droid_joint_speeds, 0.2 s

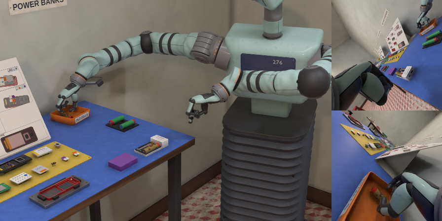R joints -41 73 45 90 -104 41 168, 348 -699 847, 16 -7 -98, 92 -36 18, 11, tips 14 23 90, 15 57 91, 5 36 59. L joints 107 17 -86 118 49 -90 124, 384 -193 907, 30 -29 -91, -66 62 -42, 0, tips 18 -37 67, 15 -38 104, 5 -36 62. Torso joints 160. Base. Camera 1739 283 1529, -86 -36 -38, -38 92 -1

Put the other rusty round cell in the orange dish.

[-0.08, -0.05, 0.34, 0.35, -0.42, 0.35, 0.33, 0.85, 0.000, -0.005, 0.002, 0.000, 0.000, 0.000, 0.000, 0.000, 0.000, 0.00, 0.00, 0.00, -0.01, 0.00, 0.00, 0.00, 1.00, 0.000, 0.000, 0.000, 0.000, 0.000, 0.000, 0.000, 0.000, 0.000, -0.001, 0.000, 0.000, 0.00]
